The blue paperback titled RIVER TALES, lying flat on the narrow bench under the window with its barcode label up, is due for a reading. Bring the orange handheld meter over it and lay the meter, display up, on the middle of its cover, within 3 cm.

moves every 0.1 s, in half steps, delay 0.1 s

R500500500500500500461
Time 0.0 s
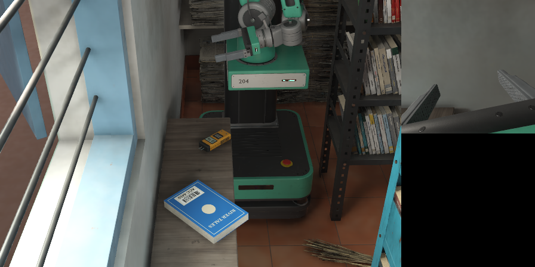C535 R505712682402517495492485599110e561625709

R500502494501500497500
R498506484502498495500
R498514465504496488500
R497524444505492479500
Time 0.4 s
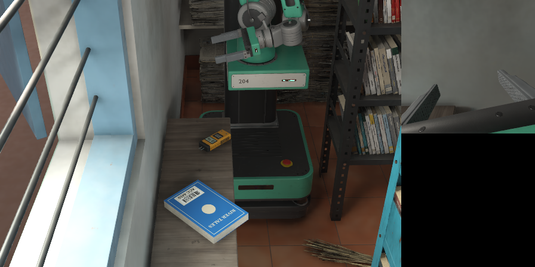C535 R505713679402520495492484598110e561625708

R495534423509488465500e435484515
R496542408513482453500
R497544399514476444500
R503544397512472440500
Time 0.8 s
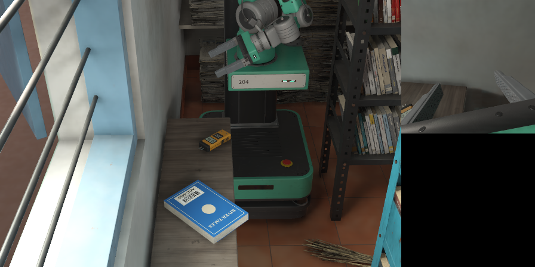C535 R504720663411545491480480596094e550622710

R506546398511468436500
R506548398511466436500
R506548400507466438500
R507552402505468438500
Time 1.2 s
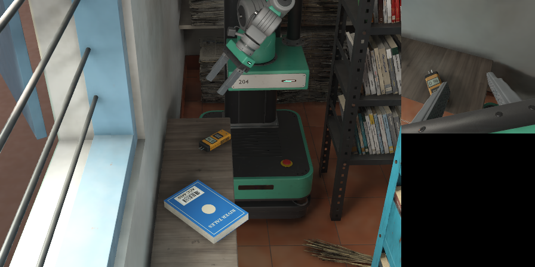C535 R504730643441579483454485587071e543620723

R508558410503470444500
R505564420500472453500
R503564437498478465500
R500560458498486477500
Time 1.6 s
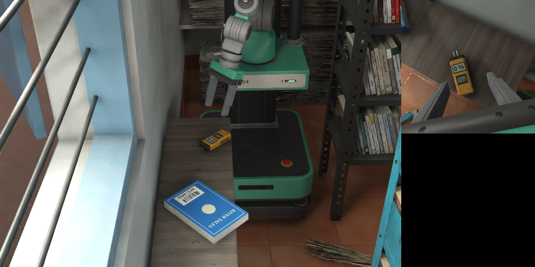C535 R505743626476595478436502577071e545619712

R499550475
R500536487
R500518494
R500508500
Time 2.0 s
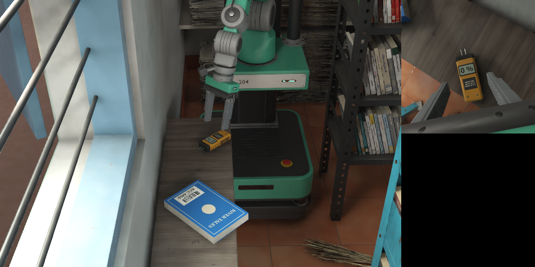C535 R505752621484596477433506574071e540622700

hold
hold
R500502500
R499510498
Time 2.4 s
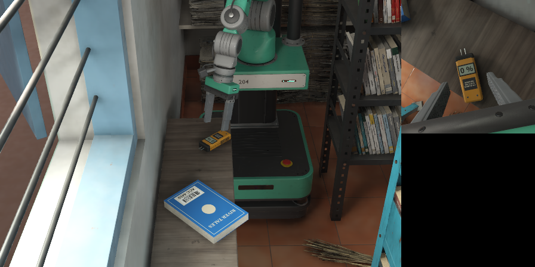C535 R505752621484596477433507574071e540622699

R499522496
R496540495
R493552492499500498500
R493550492
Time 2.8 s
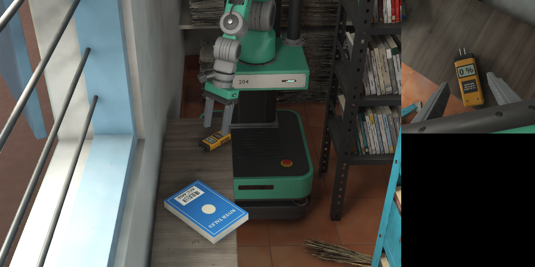C535 R504758621484596477433507574071e539623696

R493542492
R495528493
R498518494
hold
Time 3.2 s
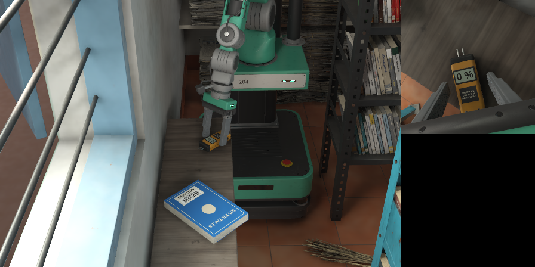C535 R503766619485596476433507574071e535627688

R500504500
hold
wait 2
R500498500500500500460
R500498500500500500460
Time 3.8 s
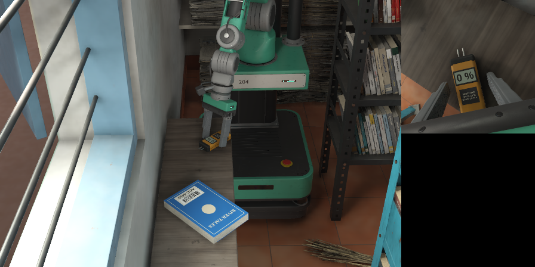C535 R503766619484596476433508574071e535627687

R500500500500500500460
hold
hold
R500500500500500500460
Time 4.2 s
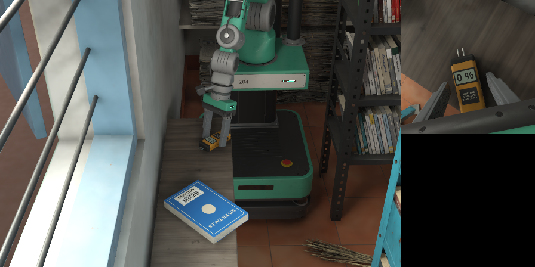C535 R503766619484596476433508574064e535627687

R500500500500500500460
R500500500500500500460
R500500500500500500490
R500500500500500500490
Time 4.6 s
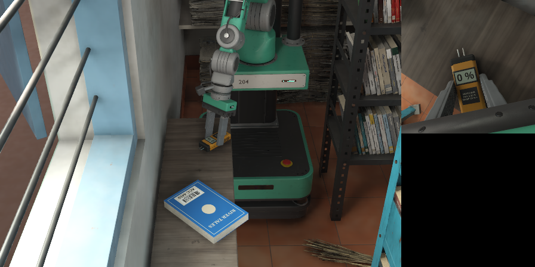C535 R503766619485596476433508574044e535627687

R499494498500500500490
R500484494
R498468477
R494452455
R492446431500496500500
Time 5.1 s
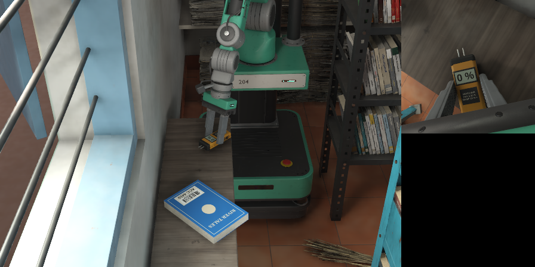C535 R503763617484596476433508574044e536626688

R491450410502494499500
R489460393500492500500
R488470385500488500500
R489478383498486501500
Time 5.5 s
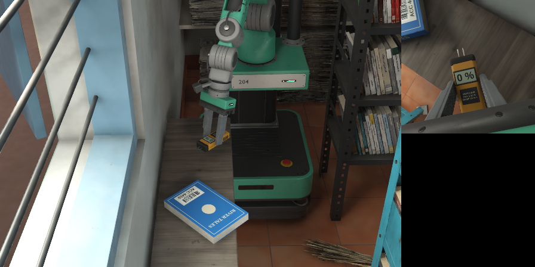C535 R501754600485596477431507572044e535628682

R489484383498486501500
R489488383498486501500
R487494381498486501500
R487500381497486499500
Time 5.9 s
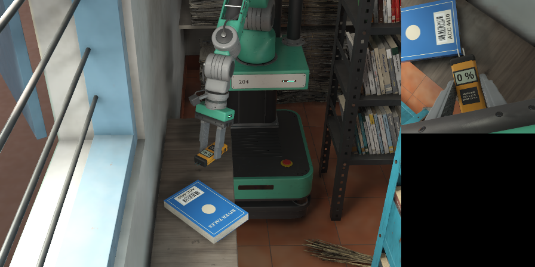C535 R499750576488596476424507565044e532636668

R489504381497486499500
R488510385496486501500
R489516389496490501500
R490522403496494501500
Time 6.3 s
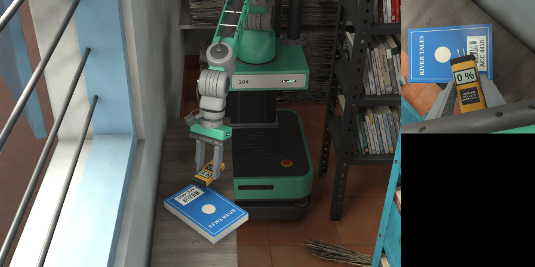C535 R497751552491596475418507557044e528651653

R491526422
R493524445498498501500
R496520465
R498514482
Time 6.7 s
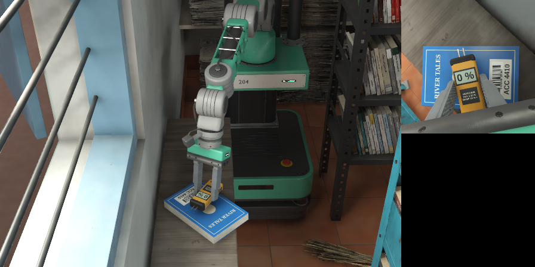C535 R495756536491596474416507554044e526672642

hold
hold
hold
hold
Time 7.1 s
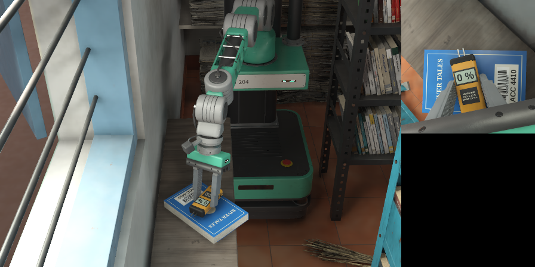C535 R495758534491596474416507554044e526677640

hold
R500502500
R500508500
R500510500
R500510500
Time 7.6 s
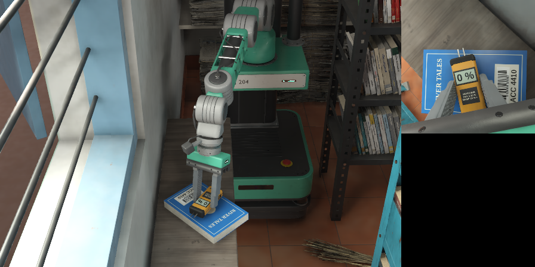C535 R495759534491596474416507554044e526677640

R500510500
R500512500
R500512500
R500500500
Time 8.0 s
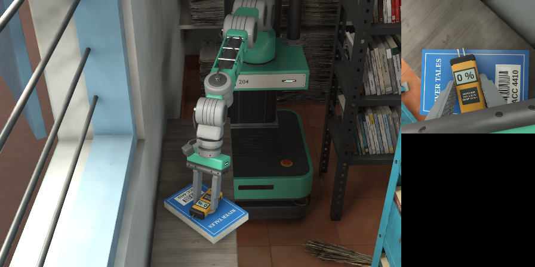C535 R495760534491596473416507554044e525678640

hold
hold
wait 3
R501500502500500500527
hold
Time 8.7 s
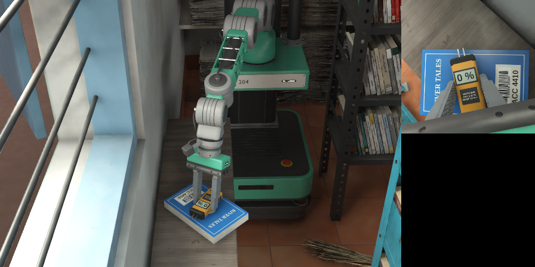C535 R495760534491596473416507554044e525678640

hold
hold
hold
hold
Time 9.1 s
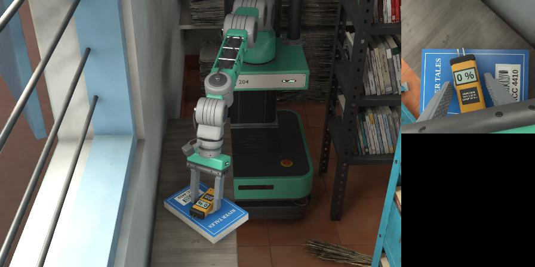C535 R495760534491596473416507554065e526677640

R500498500
R501486502
R499470504
R501440508
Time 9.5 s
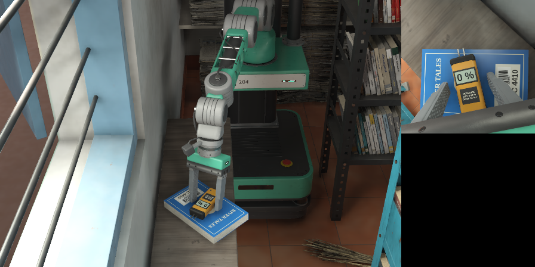C535 R495759534491596473416507554071e526677640

R505420513
R505406515
R506414517
R503438514
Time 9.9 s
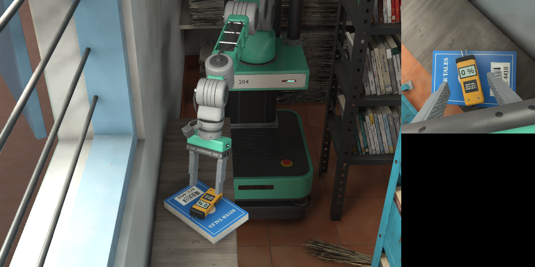C535 R496744536491596473416507554071e526666643

R503460509
R502484506
hold
hold
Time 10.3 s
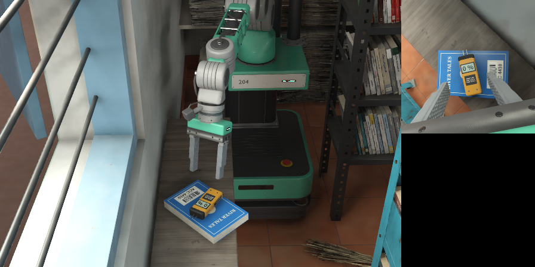C535 R496735538491596473416507554071e527660646

R500500500
hold
hold
hold
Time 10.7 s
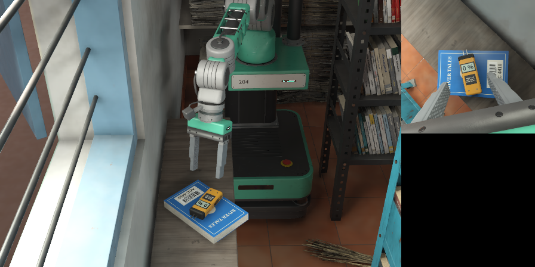C535 R496735538491596473416507554071e527660646

hold
hold
hold
hold
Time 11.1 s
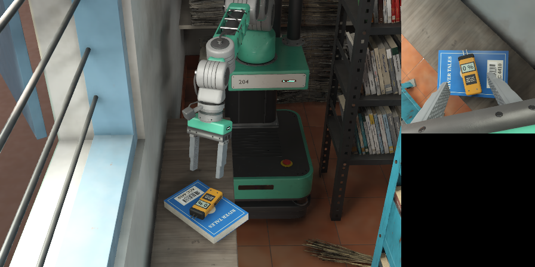C535 R496735538491596473416507554071e527661646

done
